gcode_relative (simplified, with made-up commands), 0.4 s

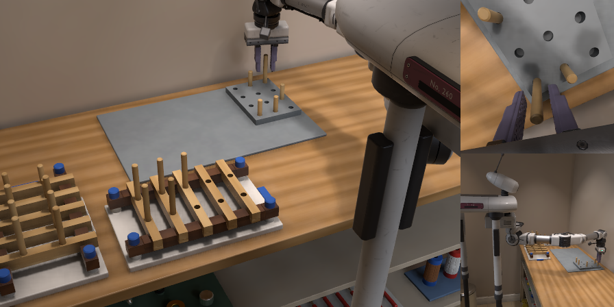R 923 -43 73, 0 -1 -100, 27 96 -1, 29. Base. Camera -469 652 855, 76 -32 -57, -39 -92 0

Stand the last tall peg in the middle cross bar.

G91 G1 X-0.1 Y-0.1 Z-2.6 A0.0 B0.0 C-0.5 S0.0
